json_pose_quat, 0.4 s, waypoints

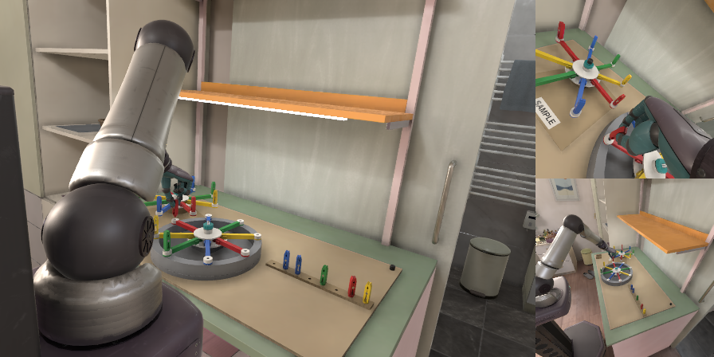R 573 364 118, 5 -1 -100, 99 -13 5, 0, tips 15 36 124, 17 56 125, 7 45 63, -10 43 56, -22 42 51. Base. Camera -179 -339 483, 86 45 -26, 48 -87 8
{"arm": {"position": [0.573, 0.364, 0.118], "rotation": [0.020, 0.751, 0.660, 0.016], "gripper": 0.000, "thumb": [0.015, 0.036, 0.124], "index": [0.017, 0.056, 0.125], "middle": [0.007, 0.045, 0.063], "ring": [-0.010, 0.043, 0.056], "little": [-0.022, 0.042, 0.051]}, "base": [0.000, 0.000, 0.000]}

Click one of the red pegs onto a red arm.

{"arm": {"position": [0.571, 0.363, 0.117], "rotation": [0.030, 0.772, 0.635, 0.020], "thumb": [0.018, 0.053, 0.118], "index": [0.019, 0.040, 0.119], "little": [-0.021, 0.041, 0.051]}}
